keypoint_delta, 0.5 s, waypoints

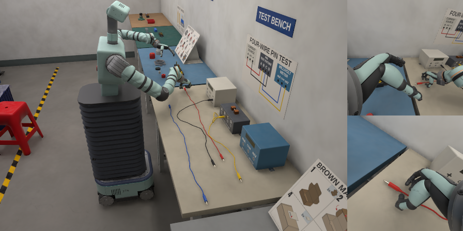R 79 868 1801, -9 95 30, 98 3 19, 17, tips 14 19 91, 14 60 92, 5 36 62. L -52 656 1948, 26 61 -74, -94 0 -34, 81, tips 13 10 103, 18 -89 104, 3 -90 105. Base. Camera 1709, 0 52 85, 100 1 0

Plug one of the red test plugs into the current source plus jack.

R502522523509501501492500498t501505500i501490500m500500500 L500500500t500500500m500500500 B500500500
